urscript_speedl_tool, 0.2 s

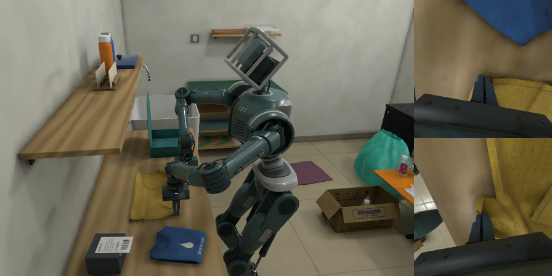R -100 846 1345, 0 100 0, -99 0 -13, 2. L -127 847 1095, 0 100 -1, -99 0 -13, 2. Base. Camera 866, 0 42 91, 100 0 0

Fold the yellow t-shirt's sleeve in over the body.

speedl(in_tool([-0.002, -0.023, -0.030, 0.00, 0.00, 0.00]), a=5) # right
rq_move(242) # right
speedl(in_tool([0.001, -0.004, -0.019, 0.00, 0.00, 0.00]), a=5) # left
rq_move(245) # left
set_base([0.000, 0.000, 0.00])
